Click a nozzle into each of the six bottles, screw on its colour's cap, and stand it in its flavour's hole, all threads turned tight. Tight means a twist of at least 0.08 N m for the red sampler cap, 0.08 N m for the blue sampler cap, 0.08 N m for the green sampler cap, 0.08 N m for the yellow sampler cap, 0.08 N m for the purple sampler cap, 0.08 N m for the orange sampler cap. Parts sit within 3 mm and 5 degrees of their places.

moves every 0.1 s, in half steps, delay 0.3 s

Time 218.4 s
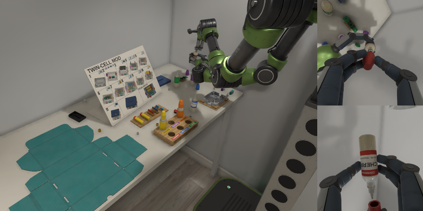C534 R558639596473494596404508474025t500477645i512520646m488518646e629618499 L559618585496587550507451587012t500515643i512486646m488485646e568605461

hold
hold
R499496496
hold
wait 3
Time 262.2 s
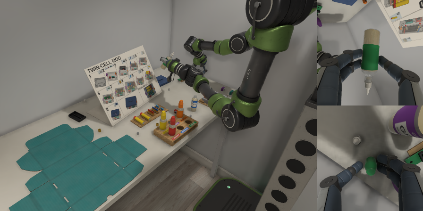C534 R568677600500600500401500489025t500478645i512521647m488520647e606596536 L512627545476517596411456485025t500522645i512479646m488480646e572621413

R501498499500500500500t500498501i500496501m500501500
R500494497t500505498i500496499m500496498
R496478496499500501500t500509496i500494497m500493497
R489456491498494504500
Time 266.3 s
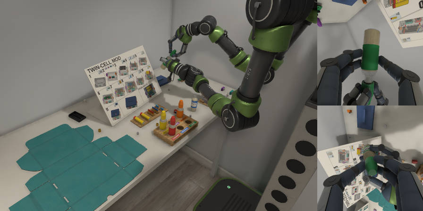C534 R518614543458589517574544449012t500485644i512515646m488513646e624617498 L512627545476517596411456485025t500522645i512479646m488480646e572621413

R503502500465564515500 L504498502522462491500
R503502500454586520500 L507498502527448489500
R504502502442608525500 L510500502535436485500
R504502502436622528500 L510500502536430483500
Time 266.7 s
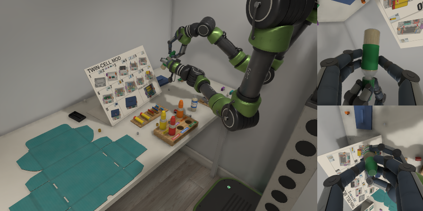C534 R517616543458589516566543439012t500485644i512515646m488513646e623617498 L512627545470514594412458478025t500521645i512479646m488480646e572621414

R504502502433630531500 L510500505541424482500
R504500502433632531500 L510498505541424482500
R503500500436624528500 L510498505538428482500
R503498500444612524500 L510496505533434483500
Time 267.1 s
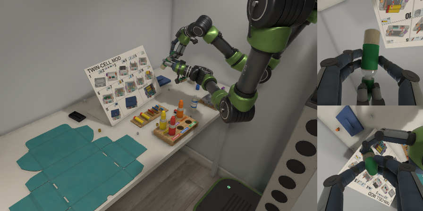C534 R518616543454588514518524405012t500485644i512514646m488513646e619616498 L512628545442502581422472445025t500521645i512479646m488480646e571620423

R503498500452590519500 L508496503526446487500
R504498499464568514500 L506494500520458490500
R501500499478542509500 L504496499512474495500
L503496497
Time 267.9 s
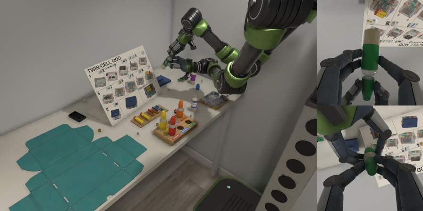C534 R518616544450585517436477427012t500485644i512514646m488513646e606610501 L513627545409494541459499409025t500521645i512479646m488480646e573609455

R500500500500498500500t500512495i500489496m500488495
R500500500501496499500t500504499i500496499m500496499
Rt500499500i500501500m500501500
R500500497503492500500t500498500i500502500m500502500 L500498497i500513496m500512496
R500502492503482497500t500497500i500503500m500503500 L493500501499506499500
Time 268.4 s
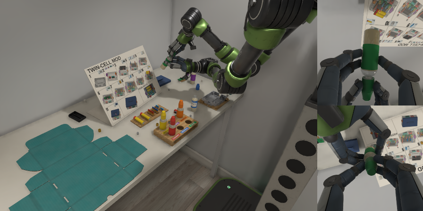C534 R518616544450585517435477428012t500484644i512514646m488513645e606609501 L513627545409494541459499409025t500521645i512479646m488480646e573609455

R502504485502470496500t500496500i500504500m500504500 L484506506496514496500
R504502478505452493500t500492500i500508500m500510500 L473512511490524495500
R506500473508436490500m500510500 L465516515488532495500
R509496471513422491500t500496501m500507501 L464516517483540496500
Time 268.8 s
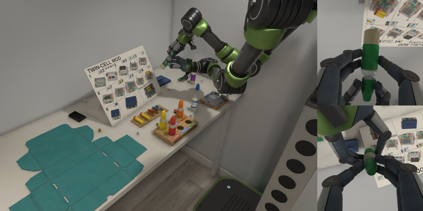C534 R518617543450585515439478424018t500481645i512517646m488516646e606610501 L512627546409495542458499409025t500521645i512479646m488480646e573609455

R510494472519414491500m500502501 L467514517482544498500
R513490475525410491500i500501501 L474510513479548500500
R515488481530410492500 L480504510479550503500
R516484488537412493500 L488498505477550507500
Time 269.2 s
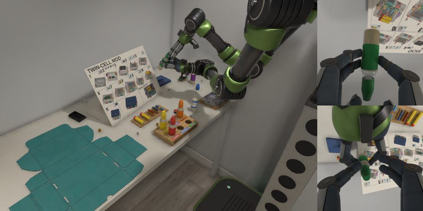C534 R519617539452588502466483408033t500474645i512524646m488526646e609611501 L507630549417501556444494418025t500521645i512479646m488480646e571612449

R516480494543414494500t500499500 L497492500477550510500
R516476499548416497500 L505488493475550514500
R515470505554418497500 L513486488475550517500
R515464511559424500500 L521482481476550521500
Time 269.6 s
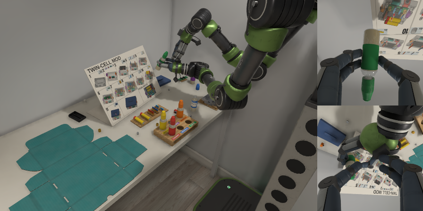C534 R521615536457590494512499401034t500474646i512525647m488525647e614614500 L504631551435507575425485436025t500521645i512479646m488480646e569616438

R515458516564428502500 L528480475478550523500
R512454519563438505500 L533478471479546524500
R507456520559448506500 L534480469480540523500
R499476517545464505500 L528484475485530519500
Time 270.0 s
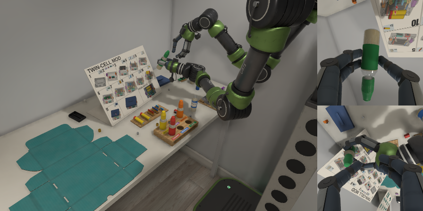C534 R523611537459591502552525418034t500474646i512525647m488525647e619616499 L506630550455514588413471461025t500521645i512479646m488480646e569619426

R491500514528478504500
hold
R494510505
hold
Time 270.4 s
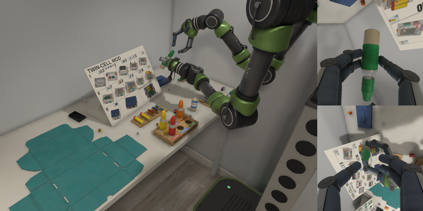C534 R524605541455588517570547446034t500473646i512525647m488525647e625617498 L511627546473519594411458483025t500521645i512479646m488480646e571621416

hold
hold
hold
hold
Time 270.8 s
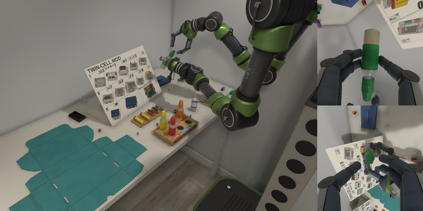C534 R522607542454587519571549450034t500473646i512525647m488525647e626618497 L512627546474520595411456485025t500521645i512479646m488480646e571621414

L503498500
L504498499
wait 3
L501498499
hold
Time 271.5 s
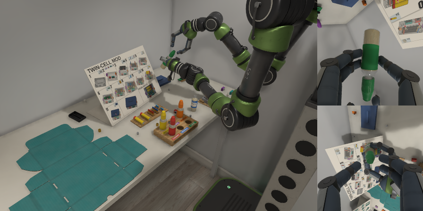C534 R522607542454587519571549450034t500473646i512525647m488525647e626618497 L512627546474519595411456485025t500521645i512479646m488480646e571621414

hold
R493514501503500500500
R483530505
R475544509503502500500
R475548509
R481536506
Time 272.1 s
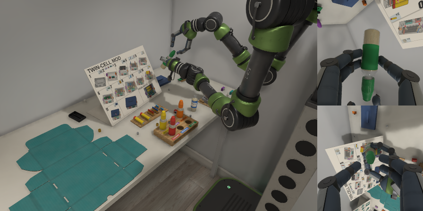C534 R522608542454587519571549450034t500473646i512525647m488525647e626618497 L512627546474519595411456485025t500521645i512479646m488480646e571621414

hold
hold
hold
hold
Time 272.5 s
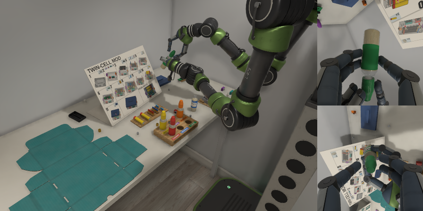C534 R518614544454586520571549450034t500473646i512525647m488525647e627618497 L512627546474519595411456485025t500521645i512479646m488480646e571621414

R501500499501498499500t500501500i500499500m500499500
R501498499501496499500t500505499i500496499m500496499 L501498499499504501500
R501498499503492497500t500501500i500499500m500499500 L499500499488520505500
R501498499504492499500t500501500 L497498500480536507500
R501498499504494499500 L497496497481536509500
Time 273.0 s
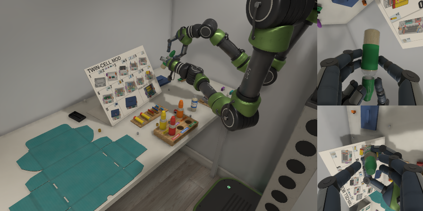C534 R518615544454586520571550450034t500474646i512525647m488525647e627618497 L512627546474519595411456485025t500521645i512479646m488480646e571621414

L500492497
R501498499501498499500
hold
hold
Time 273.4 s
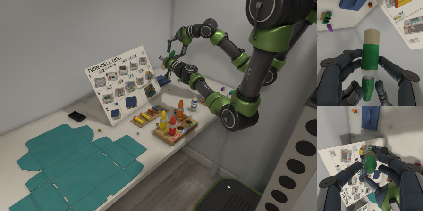C534 R518615544454586520573550454031t500476646i512523647m488524647e627618497 L512627546488527595412453502025t500521645i512479646m488480646e571621414

hold
R503500500499502501500t500504500i500495500m500496500 Lt500483493i500515495m500514495
Rt500505500i500494500m500495500 Lt500481492i500516494m500516494
R503500500499504501500t500505500m500495500 Li500517494
R503498500499504501500t500505500i500494500m500495500
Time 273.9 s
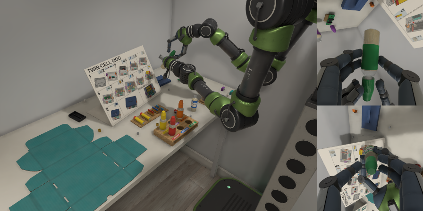C534 R518615544454587520574550454031t500476646i512523647m488524647e626618497 L512627546491528596412452505025t500521645i512479646m488480646e571621414

R504498499497506500500t500505500i500495500m500495500
R504498499496508501500t500502499i500498499m500498499 L501498499500498500500
R501498499487524506500t500508497i500494498m500494498 L501500499506488497500
R501500499475546511500t500515493i500488495m500488495 L504500499513474494500
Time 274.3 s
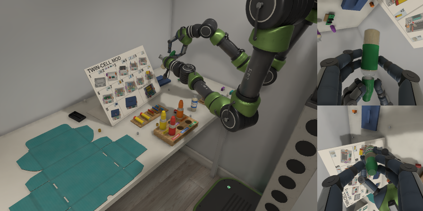C534 R518615544454587520573550453020t500481646i512518647m488518647e627618497 L512627546491528596412452505024t500521645i512479646m488480646e571621414

R501500499459578518500t500520491i500485494m500485494 L506502500523456490500
R503498500444606524500 L508500500532442487500
R503496500435626529500i500485494m500485494 L508500500538432485500
R504496502430636533500 L510498502539428484500
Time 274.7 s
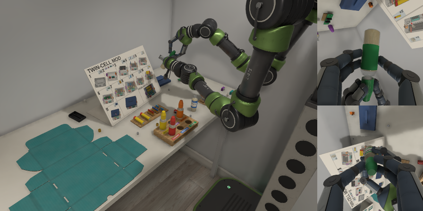C534 R518615544454587520566548443014t500484645i512515646m488516646e626618497 L512627546486526596412453500024t500521645i512479646m488480646e571621414

R504496499430640533500 L508500503539428484500
R504498499430638530500 L508500503538428485500
R504498499441620527500 L510500502533438486500
R504496499452594519500 L508500500525450489500
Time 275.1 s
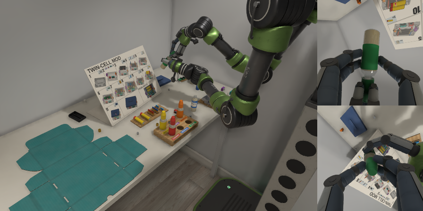C534 R518616544454587519515528405012t500485644i512514646m488515646e618615497 L512627546458512590414463464024t500521645i512479646m488480646e571621418

R504496499470560511500t500513495i500490496m500489496 L507498499515468492500
R503496497484532506500t500512495 L504498499
hold
hold
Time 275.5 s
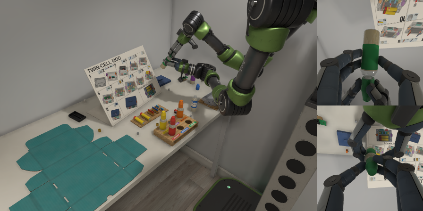C534 R518616544454586520451494413012t500485644i512514646m488515646e608611499 L512627546430501572430479432024t500521645i512479646m488480646e571618432

R501498499
hold
Rt500510496i500493497m500492497
R501498499501498499500t500503499i500497499m500497499
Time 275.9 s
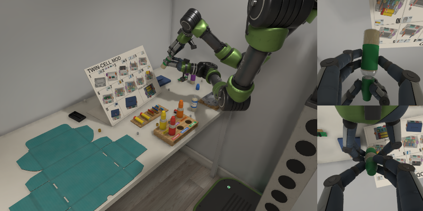C534 R519616544454586520440486422013t500485644i512514646m488515646e605609500 L513627546425500566435482427024t500521645i512479646m488480646e572617436

R501498499504492499500t500499500i500501500m500501500 L501498499500502500500
R503498497513474494500t500498500i500502500m500502500 L500498497494512503500
R503498497527450489500t500497500i500503500m500503500 L499498496487526506500
R502498496544418480500t500496500i500504500m500504500 L497498494478544512500
R500498497558392475500t500494500i500507500m500506500 L495496494470558514500
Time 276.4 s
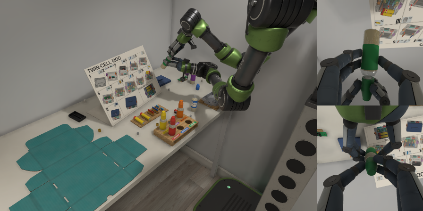C534 R519616544454587520440487421015t500483645i512515646m488516646e605609500 L513627546425501567434482427024t500521645i512479646m488480646e572617436

R500496497568374471500 L496494493467566517500
R501496499572366470500 L496494493464570517500
R503496497575362470500 L497494494462572518500
R501496499574364471500 L497496494464570517500
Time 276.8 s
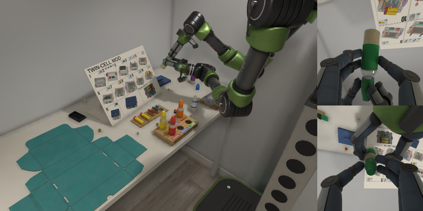C534 R518616544455587519471506404024t500479645i512519646m488520646e611612498 L512627546439505579423473442024t500521645i512479646m488480646e571619427

R500496500563384478500 L497494494468560515500
R500494500550410484500 L499494496477548513500
R501494501533444492500 L500494497487532509500
R501496501517470495500t500499500
